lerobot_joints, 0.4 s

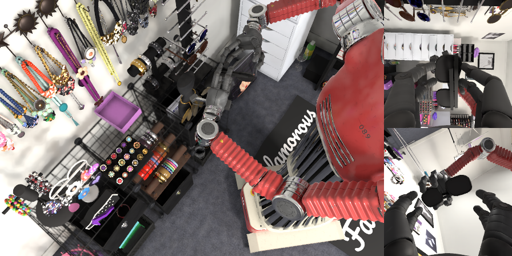R joints -48 50 28 113 -25 62 10, 308 -334 1147, 48 87 5, -80 41 43, 114, tips 18 -67 147, 18 63 146, -18 62 146, -18 -63 146. L joints 37 -11 -48 66 -74 66 -80, 367 -302 1143, -42 -91 -1, 0 -1 100, 46, tips 18 31 146, 18 -31 146, -18 -31 146, -18 31 146. Torso joints 620. Camera 511 324 2089, 0 -42 -91, -99 13 -6
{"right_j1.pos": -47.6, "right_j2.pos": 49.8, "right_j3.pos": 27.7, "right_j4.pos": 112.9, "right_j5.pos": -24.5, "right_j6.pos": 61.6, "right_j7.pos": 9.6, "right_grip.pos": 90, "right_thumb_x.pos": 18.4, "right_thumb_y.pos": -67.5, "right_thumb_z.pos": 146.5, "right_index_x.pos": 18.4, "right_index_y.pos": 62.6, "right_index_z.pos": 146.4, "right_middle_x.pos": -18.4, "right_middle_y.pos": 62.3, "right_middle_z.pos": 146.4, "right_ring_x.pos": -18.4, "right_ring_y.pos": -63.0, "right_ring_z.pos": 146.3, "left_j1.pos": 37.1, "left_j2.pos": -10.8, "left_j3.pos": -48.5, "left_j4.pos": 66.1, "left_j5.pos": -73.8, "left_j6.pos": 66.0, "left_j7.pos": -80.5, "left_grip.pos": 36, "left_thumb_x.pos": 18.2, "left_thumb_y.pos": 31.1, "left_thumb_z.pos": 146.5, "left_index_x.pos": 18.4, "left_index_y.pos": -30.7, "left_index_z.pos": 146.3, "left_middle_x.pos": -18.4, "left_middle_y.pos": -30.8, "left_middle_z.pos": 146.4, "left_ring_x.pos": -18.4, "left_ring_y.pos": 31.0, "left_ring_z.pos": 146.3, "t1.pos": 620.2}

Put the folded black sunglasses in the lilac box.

{"right_j1.pos": -52.4, "right_j2.pos": 50.2, "right_j3.pos": 27.7, "right_j4.pos": 115.2, "right_j5.pos": -19.4, "right_j6.pos": 57.0, "right_j7.pos": 20.2, "right_grip.pos": 72, "right_thumb_x.pos": 18.4, "right_thumb_y.pos": -53.8, "right_thumb_z.pos": 146.6, "right_index_x.pos": 18.4, "right_index_y.pos": 50.9, "right_index_z.pos": 146.4, "right_middle_x.pos": -18.4, "right_middle_y.pos": 51.2, "right_middle_z.pos": 146.4, "right_ring_x.pos": -18.4, "right_ring_y.pos": -51.0, "right_ring_z.pos": 146.4, "left_j1.pos": 37.1, "left_j2.pos": -10.8, "left_j3.pos": -48.5, "left_j4.pos": 66.1, "left_j5.pos": -73.8, "left_j6.pos": 66.0, "left_j7.pos": -80.4, "left_grip.pos": 24, "left_thumb_x.pos": 18.2, "left_thumb_y.pos": 19.6, "left_thumb_z.pos": 143.8, "left_index_x.pos": 18.4, "left_index_y.pos": -13.8, "left_index_z.pos": 142.4, "left_middle_x.pos": -18.4, "left_middle_y.pos": -14.2, "left_middle_z.pos": 141.9, "left_ring_x.pos": -18.4, "left_ring_y.pos": 14.2, "left_ring_z.pos": 142.4, "t1.pos": 620.3}
